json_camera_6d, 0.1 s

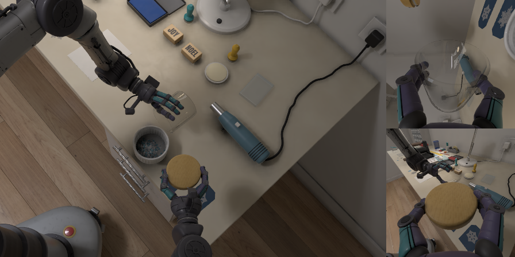R -18 89 726, -8 -75 66, 99 0 13, 63, tips 0 -37 96, 8 37 97, -8 37 97. L -43 -35 845, 81 59 6, -24 24 94, 62, tips 0 38 96, 8 -36 97, -8 -36 97. Camera 902, 12 -37 -92
{"right": {"position": [-0.018, 0.089, 0.726], "rotation": [0.097, -0.664, -0.742, 0.992, 0.004, 0.125], "gripper": 0.063, "thumb": [0.000, -0.037, 0.096], "index": [0.008, 0.037, 0.097], "middle": [-0.008, 0.037, 0.097]}, "left": {"position": [-0.043, -0.035, 0.845], "rotation": [-0.536, 0.776, -0.333, -0.242, 0.236, 0.941], "gripper": 0.062, "thumb": [0.000, 0.038, 0.096], "index": [0.008, -0.036, 0.097], "middle": [-0.008, -0.036, 0.097]}}

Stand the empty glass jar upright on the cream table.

{"right": {"position": [-0.019, 0.088, 0.726], "rotation": [0.096, -0.664, -0.742, 0.992, 0.004, 0.125], "gripper": 0.048, "thumb": [0.000, -0.003, 0.089], "index": [0.008, 0.009, 0.093], "middle": [-0.008, 0.008, 0.093]}, "left": {"position": [-0.050, -0.045, 0.850], "rotation": [-0.444, 0.768, -0.461, -0.270, 0.375, 0.887], "gripper": 0.047, "thumb": [0.000, 0.001, 0.087], "index": [0.008, -0.006, 0.092], "middle": [-0.008, -0.007, 0.092]}}
